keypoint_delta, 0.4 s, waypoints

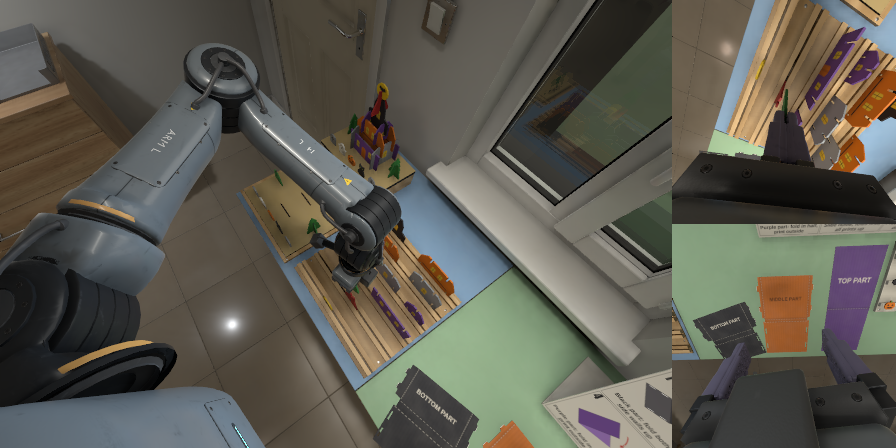R 415 583 -205, 0 100 0, 68 0 -74, 94. L 39 662 191, 0 100 0, 64 0 77, 3. Base. Head 47 63. Camera 837, 0 89 46, 100 0 0

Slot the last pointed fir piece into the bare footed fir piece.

R500500500500500500500500500 L423496630491499499509499499 B500500500 E500500
